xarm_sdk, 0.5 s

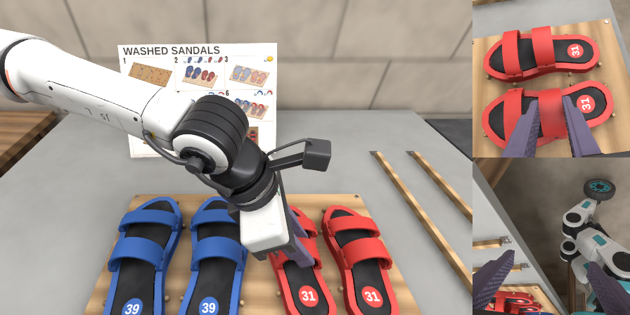R 210 -549 103, 7 61 -79, -99 11 0, 103. L 354 -33 83, 13 -49 -86, -96 -27 1, 31. Base. Camera 151 22 437, 72 20 -66, 26 -96 0
right.set_servo_cartesian([209.6, -548.6, 102.5, 179.9, 37.8, -96.4])
right.set_gripper_position(687)
left.set_servo_cartesian([353.7, -32.7, 82.7, 179.5, -30.4, -74.3])
left.set_gripper_position(208)
base.move(0.0, 0.0, 0.0)

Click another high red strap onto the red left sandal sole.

right.set_servo_cartesian([209.6, -548.7, 102.5, 179.9, 37.8, -96.4])
left.set_servo_cartesian([353.5, -32.1, 67.6, 179.6, -30.4, -74.3])
left.set_gripper_position(144)
base.move(-0.2, 0.0, 0.0)
